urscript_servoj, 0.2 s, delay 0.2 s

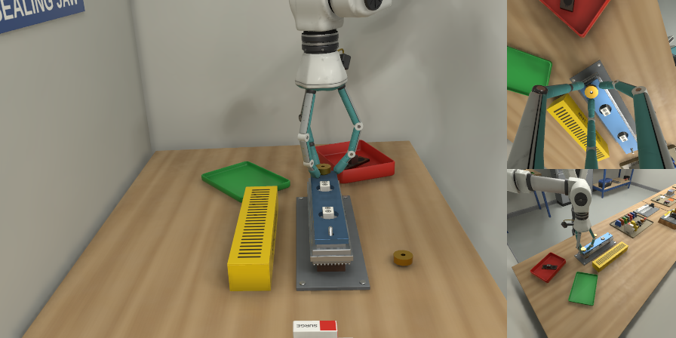R joints 84 64 -92 116 83 -84 -68, 514 -314 79, 0 0 -100, -51 86 0, 35, tips 0 -24 200, 20 12 200, -21 12 199. Torso joints 414. Base. Camera 508 583 429, 13 -92 -36, -99 -12 -7
servoj([1.4580, 1.1093, -1.6142, 2.0305, 1.4485, -1.4599, -1.1791])
rq_move(204)
set_thumb([0.000, -0.024, 0.200])
set_index([0.020, 0.012, 0.200])
set_middle([-0.021, 0.012, 0.199])
set_torso([0.414])
set_base([0.000, 0.000, 0.0000])

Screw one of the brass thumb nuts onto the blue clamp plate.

servoj([1.4911, 1.1086, -1.6480, 2.0314, 1.4606, -1.4515, -1.9563])
rq_move(225)
set_thumb([0.000, -0.017, 0.200])
set_index([0.013, 0.008, 0.199])
set_middle([-0.014, 0.008, 0.199])
set_torso([0.412])
